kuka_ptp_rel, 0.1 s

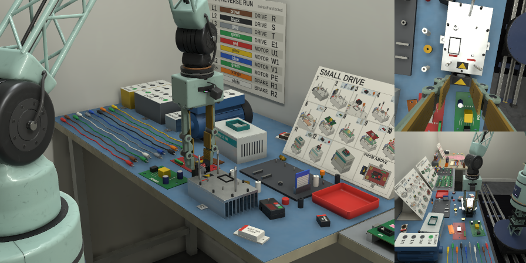R joints -26 44 116 0 21 117, 645 304 93, -1 0 -100, -100 1 1, 48. Torso joints 191. Base. Camera -235 -977 734, 53 78 -34, 82 -57 -3

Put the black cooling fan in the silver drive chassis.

PTP_REL {A1 0.00, A2 0.13, A3 0.08, A4 0.01, A5 -0.23, A6 -0.01}
GRIP(40.9)
